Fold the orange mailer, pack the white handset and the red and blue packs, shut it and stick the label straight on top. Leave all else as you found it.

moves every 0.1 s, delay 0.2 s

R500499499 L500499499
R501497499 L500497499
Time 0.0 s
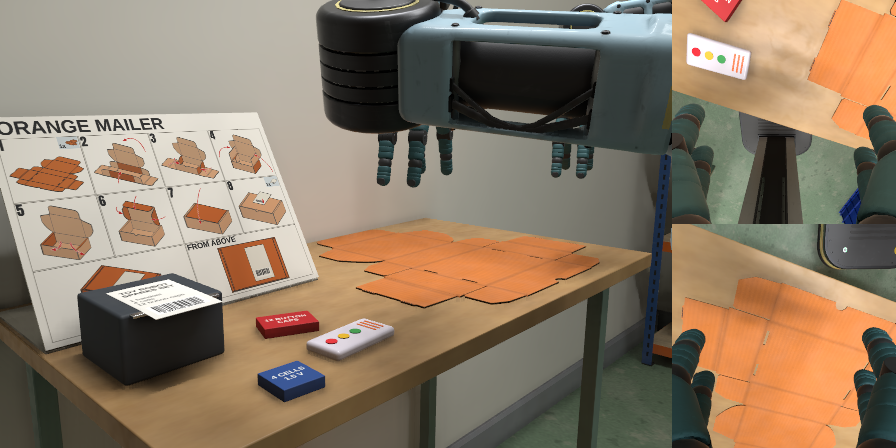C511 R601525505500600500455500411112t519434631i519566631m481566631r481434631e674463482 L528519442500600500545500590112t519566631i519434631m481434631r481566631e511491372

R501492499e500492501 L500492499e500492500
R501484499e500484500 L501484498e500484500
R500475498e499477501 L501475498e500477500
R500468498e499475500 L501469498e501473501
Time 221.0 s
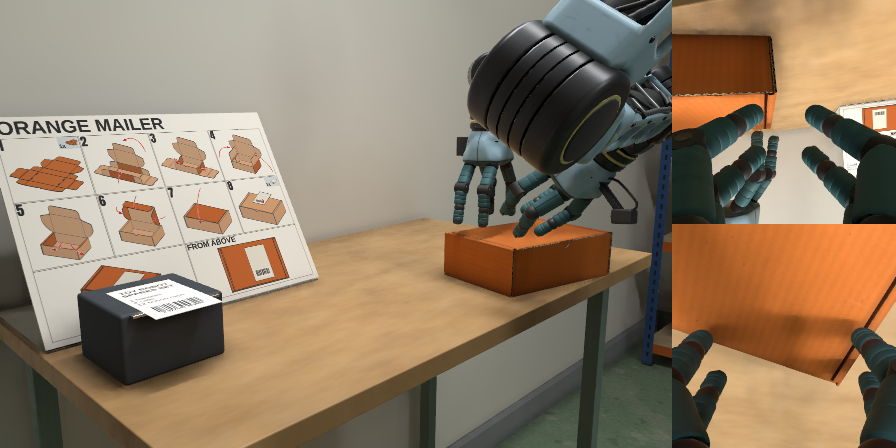C511 R564542497501600499441500419102t518440631i519558631m481570628r481444632e638501486 L565538457449568553420487441030t518523631i519477631m481478632r481523631e544498372

R521477512500469505500e521505517 L444494485497513522500
R524479513500465506500e524505519 L446495478495512521500
R524478513500463506500m500498500e527499525 L449496469493511519500
R525478513501462506500e531490536 L452496462492510517500
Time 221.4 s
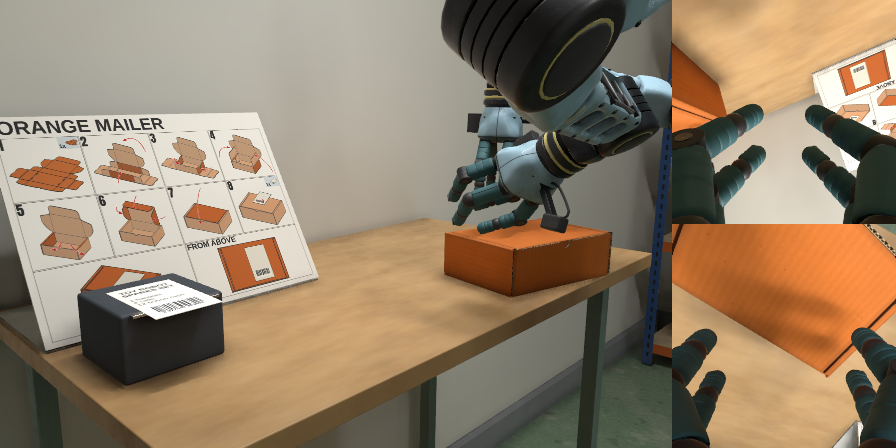C511 R568534500497600499461498408099t519443631i519558631m481559631r481443631e643501491 L547535453443557559418467453030t518523631i519477631m481477632r481523631e536486360

R525478514501462506500e534480545 L453497458490510516500
R525479514500462506500e536473548 L454497457490510516500
R525479514499462506500e536467546 L454497457489510515500
R524480514499464506500e533469537 L454497457489509515500
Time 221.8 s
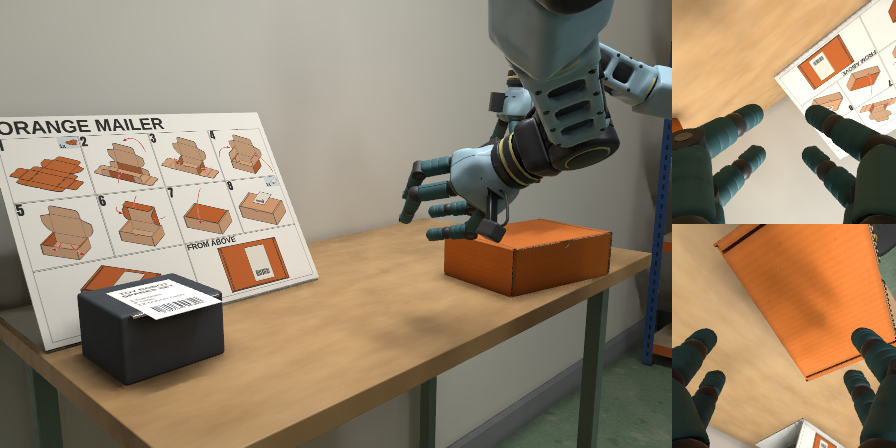C511 R576527504490599498504499400098t519443631i519557631m481557631r481443631e653499501 L530533442440550562422446468030t518523631i519477631m481477632r481523631e535472345

R518485510499474504500e523478523 L453497456489509515500
L452498457488510514500
L452500457487511513500
L451501458485511512500
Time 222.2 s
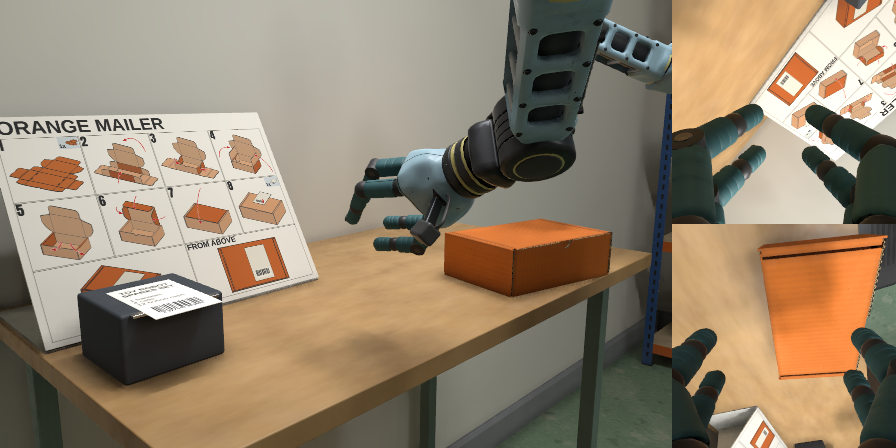C511 R583520508485599493544500410098t519443631i519557631m481557631r481443631e664490514 L513532427438547563431430484030t518523631i519477631m481477632r481523631e539459333

L451502458485511512500
L451502458484511512500
L452502458484511512500
L452501459484511512500
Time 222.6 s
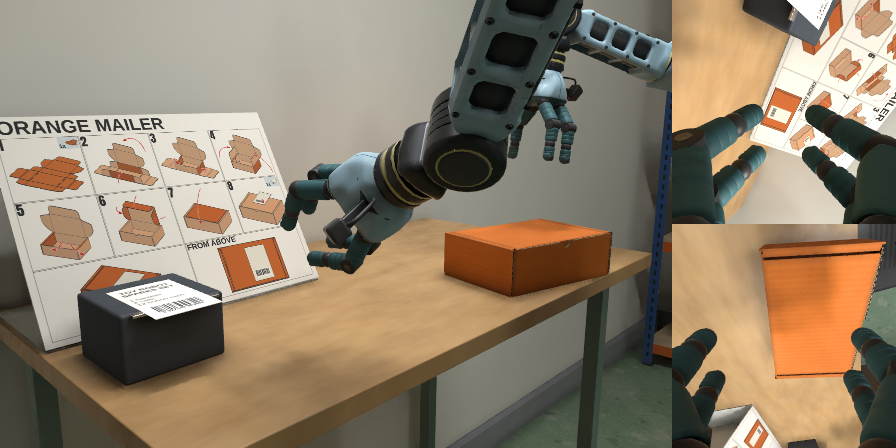C511 R584520508485599492548500412098t519443631i519557631m481557631r481443631e665489515 L494533411440548564443418508030t518523631i519477631m481477632r481523631e544450328

L452501459485511511500
L454502460485510511500
L468502470489506508500
L484500484
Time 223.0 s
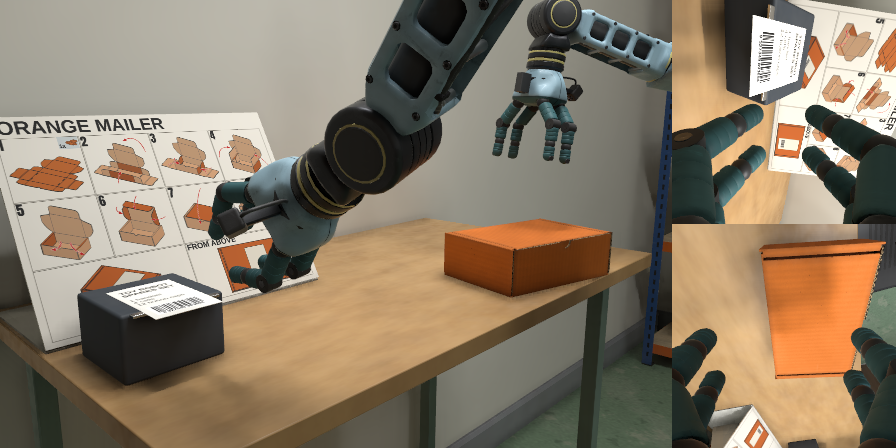C511 R584520508485599492547500412098t519443631i519557631m481557631r481443631e665489515 L477533398442551563458415530030t518523631i519477631m481477632r481523631e545448326

L496499495
hold
hold
hold
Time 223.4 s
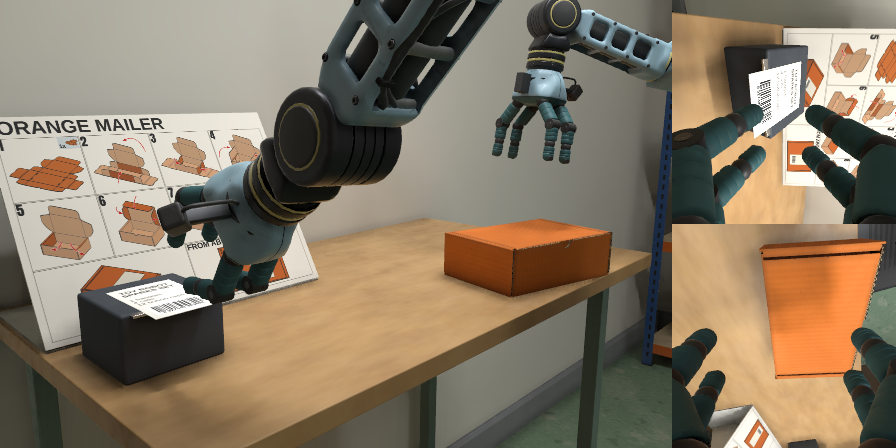C511 R584520508485599492547500412098t519443631i519557631m481557631r481443631e665489515 L470534392442553562463415538030t518523631i519477631m481477632r481523631e545449327

hold
L502499501
R502499501
hold
hold
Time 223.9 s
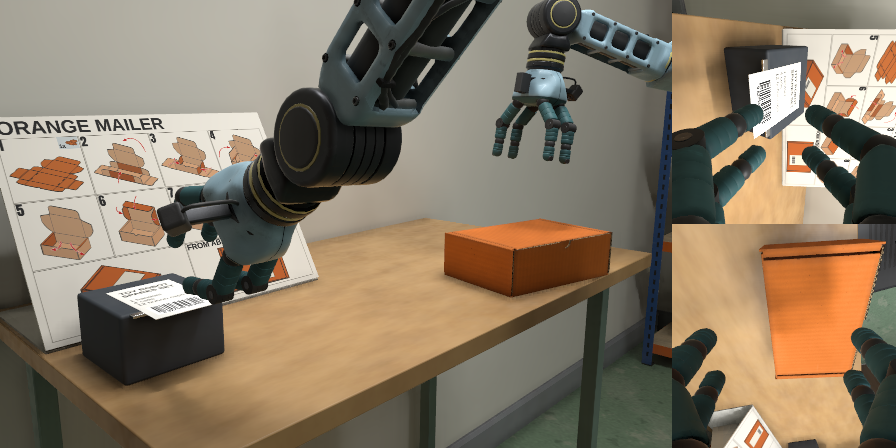C511 R584520508485599492547500412098t519443631i519557631m481557631r481443631e665489515 L470534392441553562463415538030t518523631i519477631m481477632r481523631e544449327

hold
hold
L501511501507500507500t500497499i500505498m500505498r500496499
L501523501514500514500t500489497i500517494m500518494r500484495
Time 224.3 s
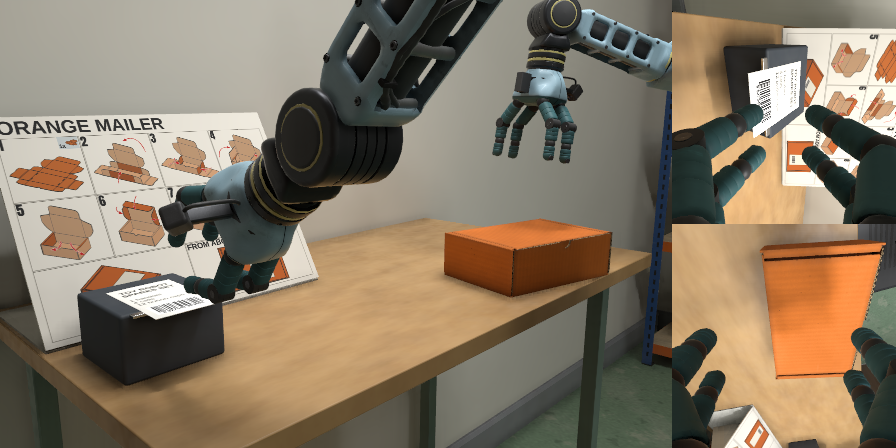C511 R584520509485599492547500412098t519443631i519557631m481557631r481443631e665489515 L470534392441553562463415538030t518523631i519477631m481477632r481523631e544449327

L501533500520500520500t500497499i500506498m500507498r500494498
R501500500 L500535500521499521500t500489497i500517494m500517494r500483494
L500531502519499519500t500503502i500493503m500492503r500506503
L498524505515499515500m500491503e491552535
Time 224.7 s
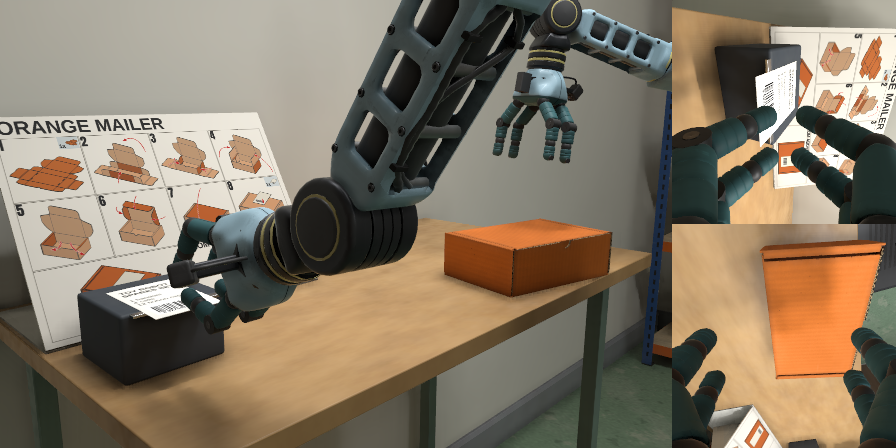C511 R584520509485599492547500412098t519443631i519557631m481557631r481443631e665489515 L470541393435533569477406524013t519517629i519487628m481488628r481513628e541456331

L495515509510499510500
L491507512
L490502513
L490499511
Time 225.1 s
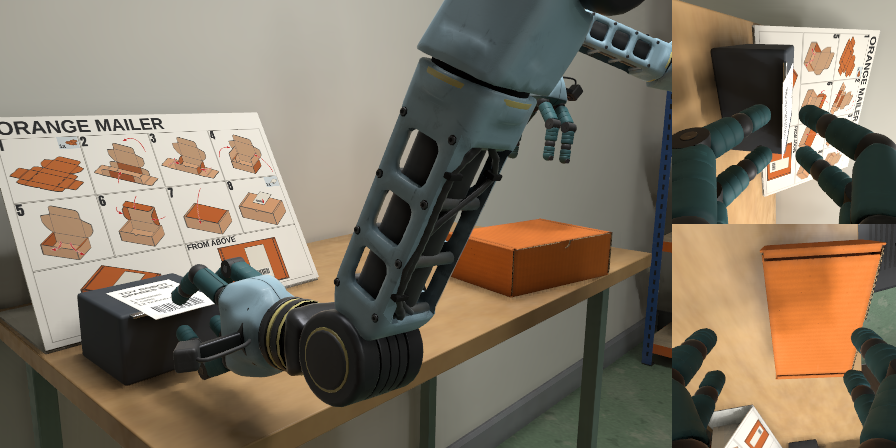C511 R584520509485599492547500412098t519443631i519557631m481557631r481443631e665489515 L468549395432510572493400507021t518519631i519482631m481482631r481518631e537473342

L491499510
L492499509
L495499506
hold
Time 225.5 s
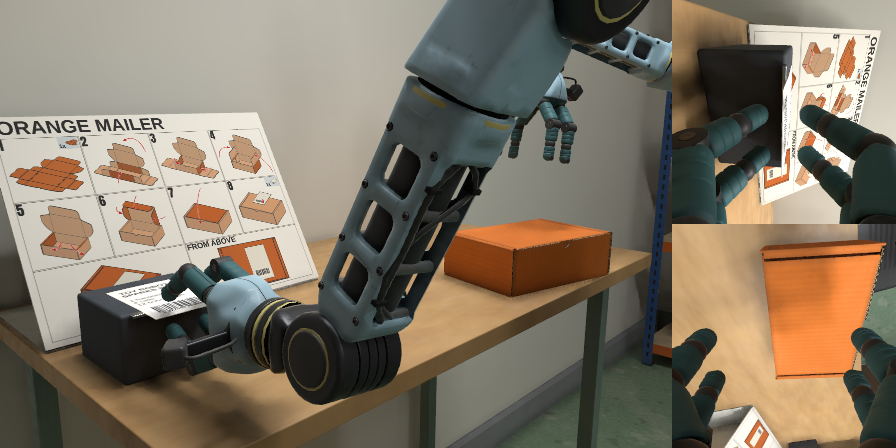C511 R584520509485599492547500412098t519443631i519557631m481557631r481443631e665489515 L464549399431509572494400506022t518519631i519481631m481481631r481519631e537477346

hold
hold
Lt500495500i500505500m500504500r500495500
hold
Lt500495500m500504500r500494500
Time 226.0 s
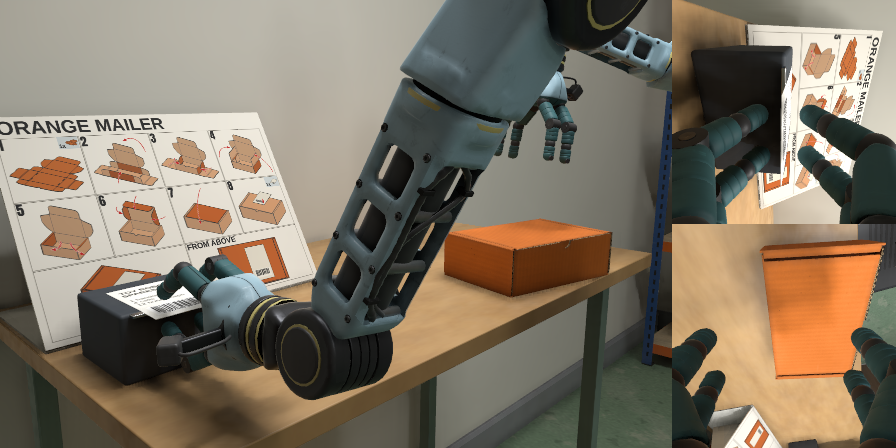C511 R584520509485599492547500412098t519443631i519557631m481557631r481443631e665489515 L463549400431509572494400506022t518519631i519481631m481481631r481519631e536477347

Lt500495500i500505500m500504500r500494500
Lt500495500i500505500m500504500r500494500
Lt500495500m500504500r500494500
Lt500495500i500505500m500504500r500494500
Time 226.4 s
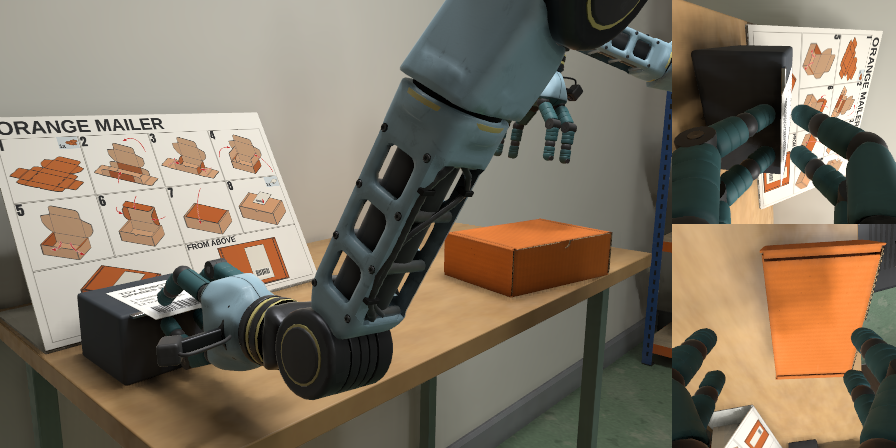C511 R584520509485599492547500412098t519443631i519557631m481557631r481443631e665489515 L463549400431509572494400506011t518513631i519486631m481485631r481513631e536477347

Lt500495500i500505500m500504500r500495500
L501498500t500496500i500505500m500504500r500496500
L501492500499500499500t500500499i500505500m500504500r500499499
L501485501498500499500t500500499m500504500r500500499
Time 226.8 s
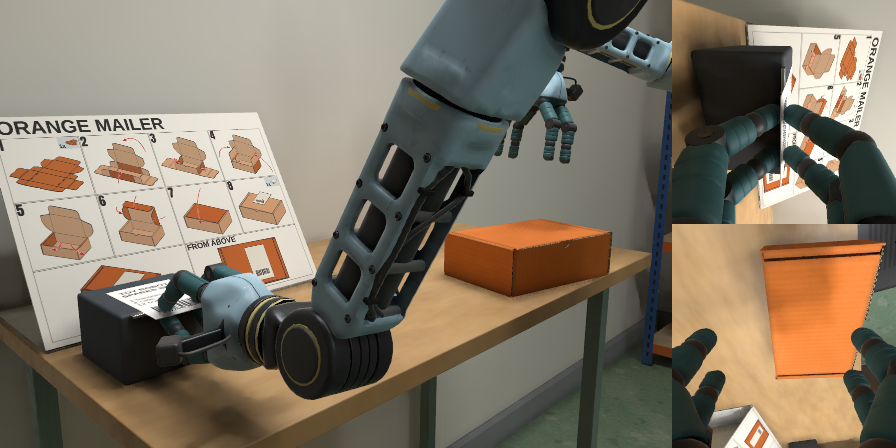C511 R584520509485599492547500412098t519443631i519557631m481557631r481443631e665489515 L463549400431509572494400506000t518507631i519491631m481490631r481507632e536477347

L501479501497500498500t500493497i500508496m500508497r500490495
L501477500497500498500t500481490i500524485m500523486r500473484
L501473500497500497500t500472483i500536471m500535473r500461470
L502470500t500471480i500539466m500538468r500460466
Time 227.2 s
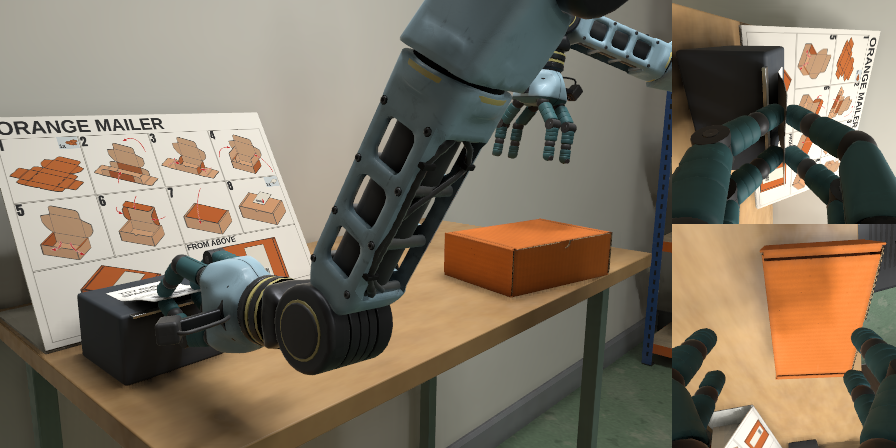C511 R584520509485599492547500412098t519443631i519557631m481557631r481443631e665489515 L463545400431512571492401509000t518506631i519493631m481493631r481506631e536473344

L506470503498501498500t500473481i500539466m500538468
L513473508498502498500
L525480517
L536487525499503499500m500538467
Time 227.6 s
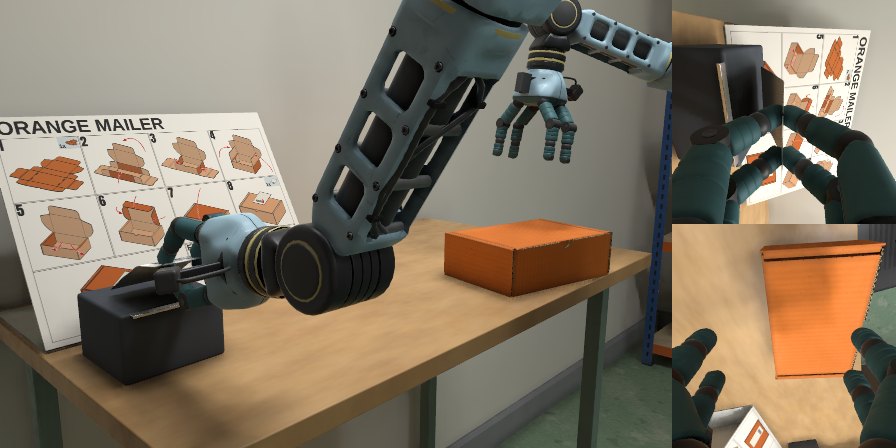C511 R584520509485599492547500412098t519443631i519557631m481557631r481443631e665489515 L464536400431516571489401512000t518504630i519494631m481494630r481504630e537464338

L545494531499503499500
L549497534499503499500
L552499535499503500500
L552499536499504500500
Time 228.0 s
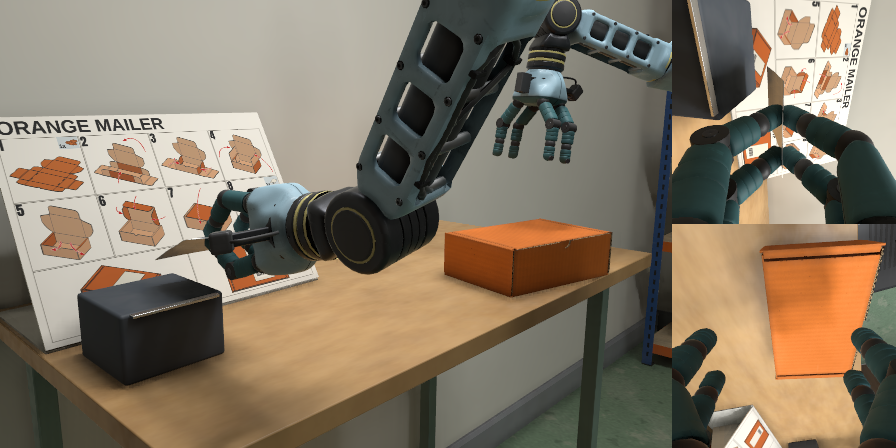C511 R584520509485599492547500412098t519443631i519557631m481557631r481443631e665489515 L476532409433519572487402514000t518504630i519494631m481494630r481504630e539459334

L553499536
L552499536500504499500
L552499535500503499500
L552499535499504499500
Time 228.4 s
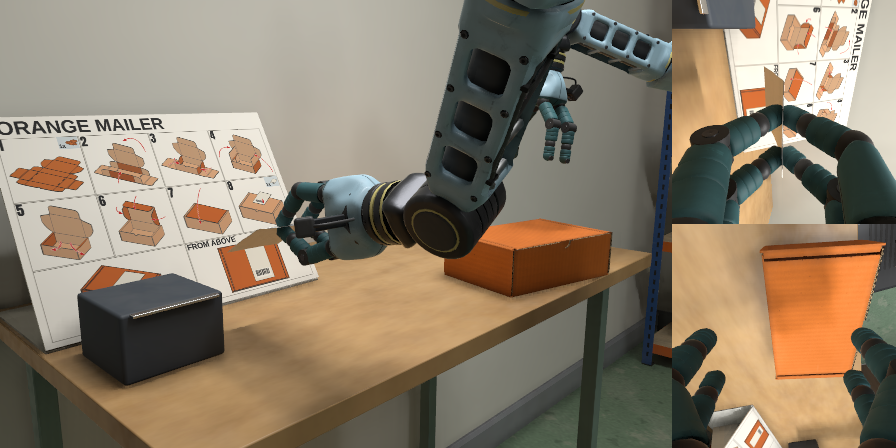C511 R584520509485599492547500412098t519443631i519557631m481557631r481443631e665489515 L494532421435520574487402515000t518504630i519494631m481494630r481504630e539460334

L552499535e492516516
L552499536499504500500
L552499536
L552499536499503499500
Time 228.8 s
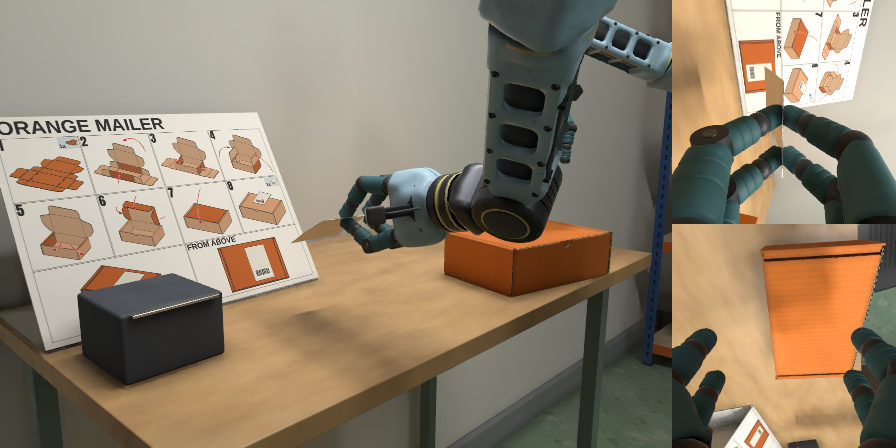C511 R584520509485599492547500412098t519443631i519557631m481557631r481443631e665489515 L511532433438521576487402517000t518504630i519494631m481494630r481504630e538465337

L552499535499503499500
L552499535499503499500
L552500535499503499500
L552500535499503499500
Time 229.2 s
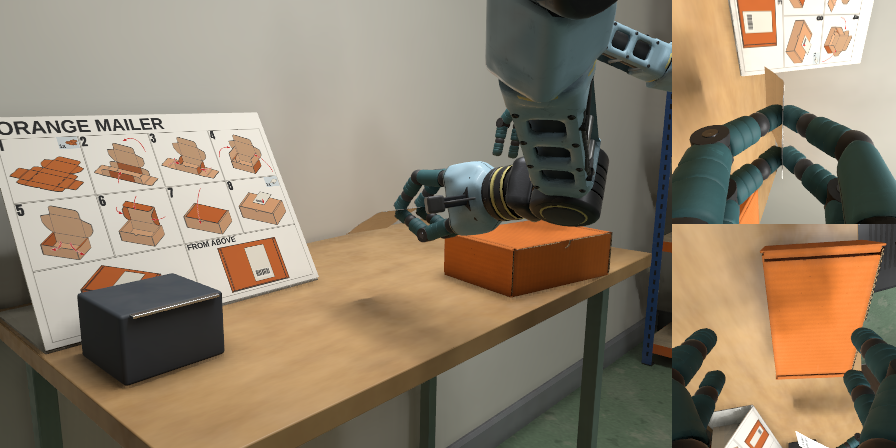C511 R584520509485599492547500412098t519443631i519557631m481557631r481443631e665489515 L529532445441523577487403518000t518504630i519494631m481494630r481504630e535473345

L551499535500504499500e504531539
L552499535
L551499535499503499500
L552499535499503499500
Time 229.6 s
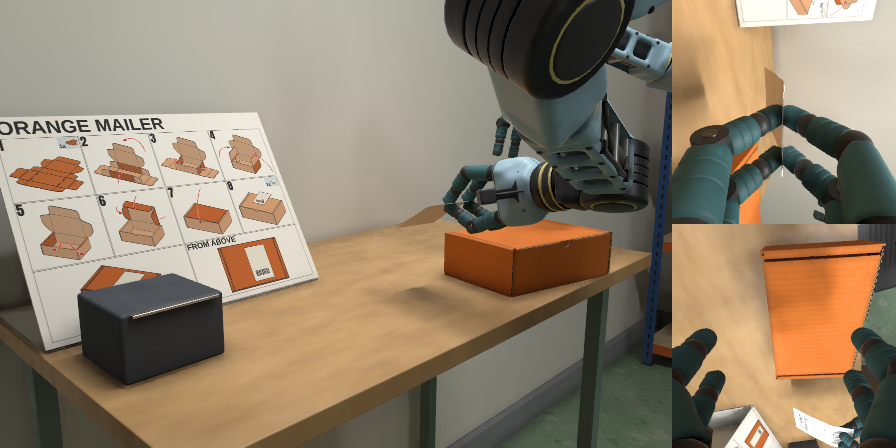C511 R584520509485599492547500412098t519443631i519557631m481557631r481443631e665489515 L546532457444524579486403520000t518504630i519494631m481494630r481504630e536484357

L552499535499503499500
L552499534499503499500t500474482i500539465m500538466r500462467
L552499534499503499500e524524545
L552499534499504499500
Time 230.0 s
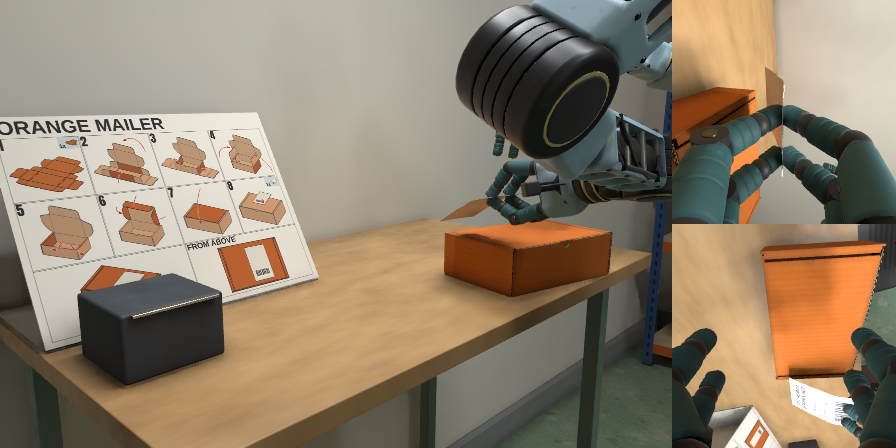C511 R584520509485599492547500412098t519443631i519557631m481557631r481443631e665489515 L562532468446525580486403521000t518504630i519494631m481494630r481504630e541495372

L552499534499504499500
L549499532
L534499522
L518499511
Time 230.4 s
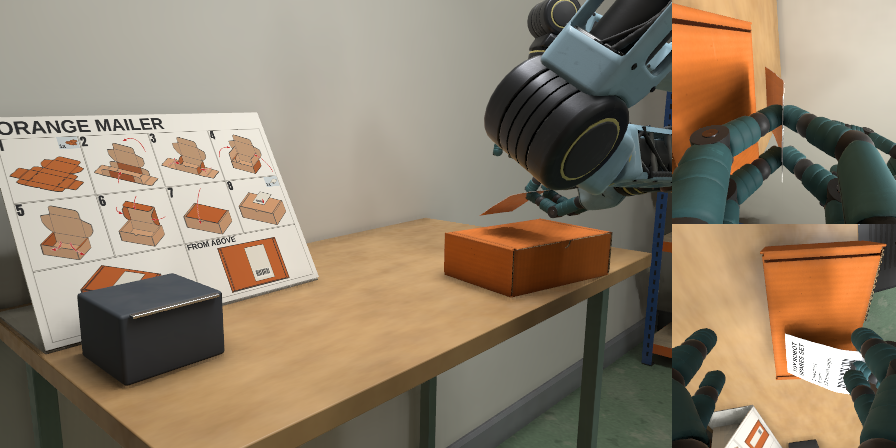C511 R584520509485599492547500412098t519443631i519557631m481557631r481443631e665489515 L582532481449527582486404523000t518504630i519494631m481494630r481504630e550504387

hold
L500499499500501500500
hold
R498502500501500500500 L500500499
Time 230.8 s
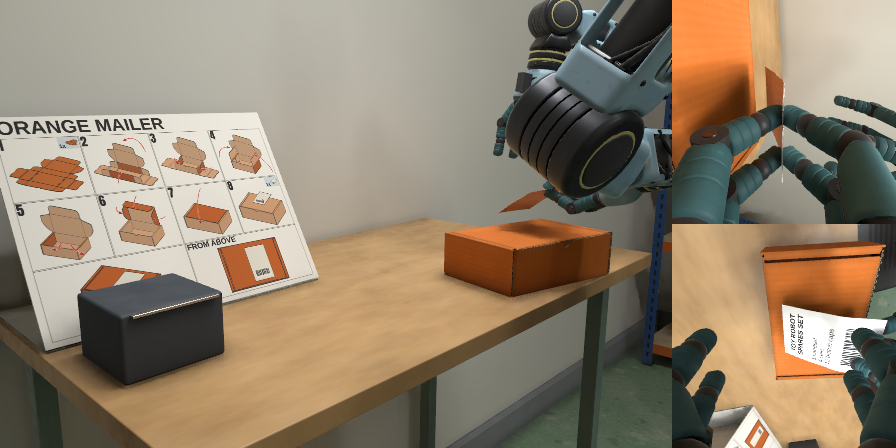C511 R584520509485599492547500412098t519443631i519557631m481557631r481443631e665489515 L589532486450527582486404523000t518504630i519494631m481494630r481504630e557507393

R489511504504499498500 L500506499498500498500
R477523508507498495500 L499512499496500497500
R468531510510497493500 L498516498494500496500
R465533511511497492500 L497516498494500496500
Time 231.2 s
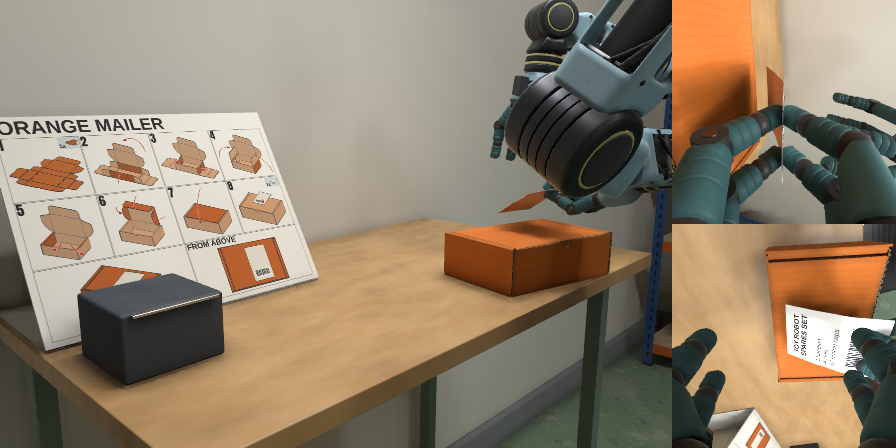C511 R582522510486599494548501412098t519443631i519557631m481557631r481443631e664489515 L589533486451529582485404525000t518504630i519494631m481494630r481504630e557506393

R472532508509498494500 L498514498494500497500
R481530506507499496500 L500511499495500497500
R491528502 L501509499496500498500
R497526500 L501508499497500498500t500474483m500538465r500462468
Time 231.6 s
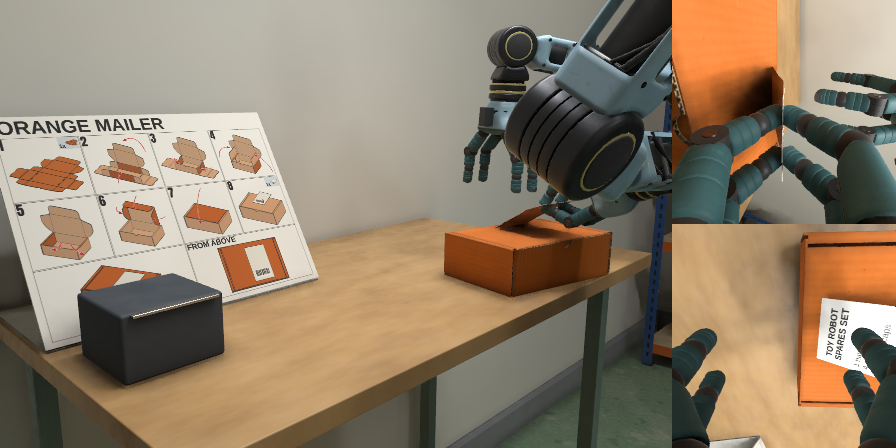C511 R572533514496600503551505414098t519443631i519557631m481557631r481443631e651487511 L587539486452536580481407531000t518504630i519494631m481494630r481504630e557507393

R500522499 L501506499
R500519499 L500503499499500499500
R500515499
R501512499
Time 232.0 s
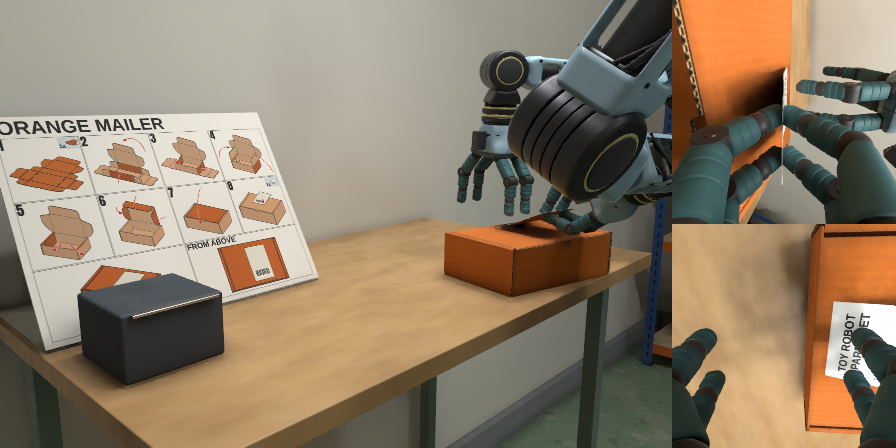C511 R570541515497600506551506414098t519443631i519557631m481557631r481443631e649489509 L588541485453540579479408534000t518504630i519494631m481494630r481504630e557507392

R501510499
R501509499
hold
R501505499i500499500
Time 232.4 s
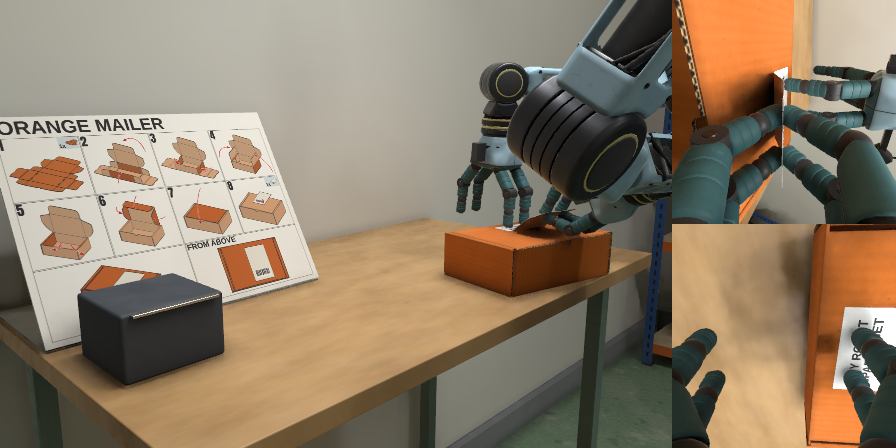C511 R570546515497600506551507414099t519443631i519558631m481557631r481443631e649490508 L588541485453541578479409535000t518504630i519494631m481494630r481504630e557507392

hold
Ri500498500
hold
Ri500498501 Lt500480488i500533475m500532476r500469478
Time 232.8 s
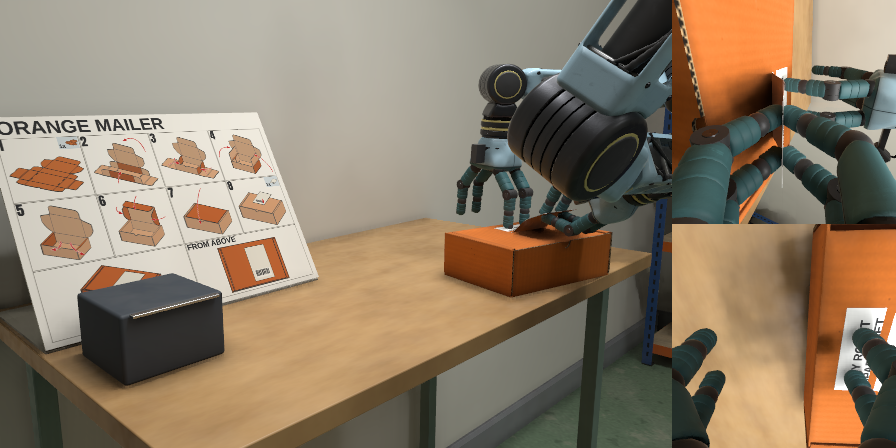C511 R570547515497600505551506414099t519443631i519558631m481557631r481443631e648490508 L588542485453541578479409535000t518504630i519494631m481494630r481504630e557507392

L501498500498500499500t500493497i500513494m500512494r500488495
Rm500499501 L500497501495500497500t500501500i500499500m500499500r500501500
Ri500497501 L498496503488500493500t500503500i500497500m500497500r500503500
L497497504481500488500t500505499i500495499m500496499r500505499
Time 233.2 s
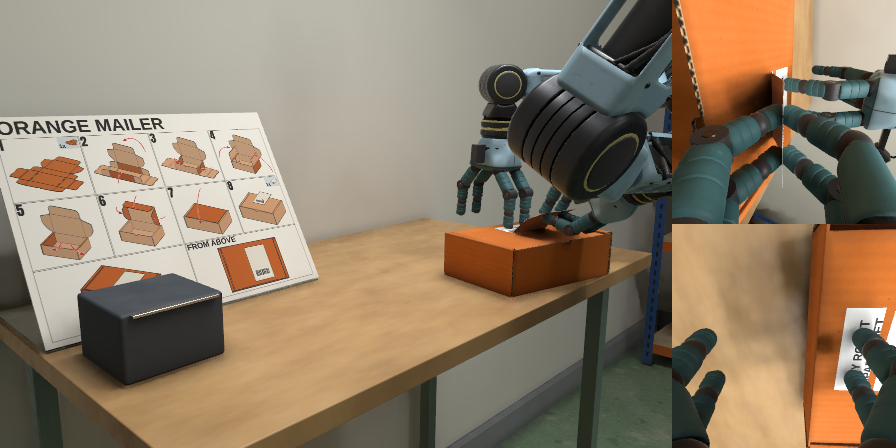C511 R570547515497600504551505414099t519443631i519558631m481557631r481443631e648490507 L588541485453541578479409535000t518504630i519494631m481494630r481504631e557507392

L497498505475500485500t500515500i500485500m500486500r500516500
R500504500m500500501 L497500505471500483500i500483500m500486500r500515500
L497501505470501482500t500509501i500485500m500492501r500510500
L497502505470501481500i500489499
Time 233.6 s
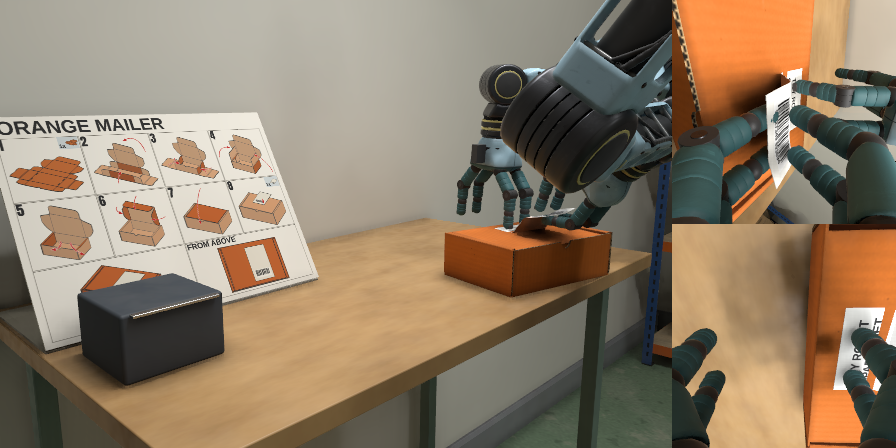C511 R570547515497600505551506414098t519443631i519557631m481557631r481443631e648490507 L587541487460564566467423555014t518515630i519485631m481484631r481514631e556505395

L497504504471500481500
Ri500497501 L498505503471500482500i500497500
L499506500472500483500i500500501
L501505498474500484500i500502501
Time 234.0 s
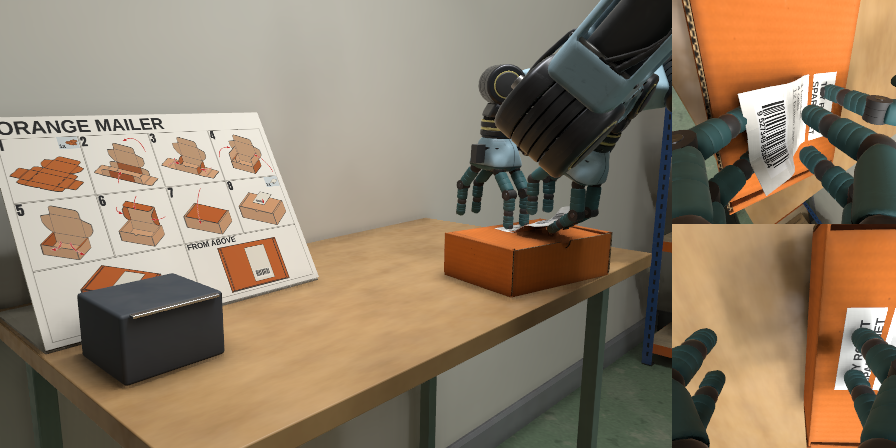C511 R570547515497600504551505414099t519443631i519558631m481558631r481443631e648490507 L586543488477589538454455577031t518520631i519473630m481479631r481521631e557503403

L503504495478500486500i500503500
Ri500496501 L504503493483500489500i500504500
Rm500498500 L506502490488501492500
L508500486492500495500i500501501
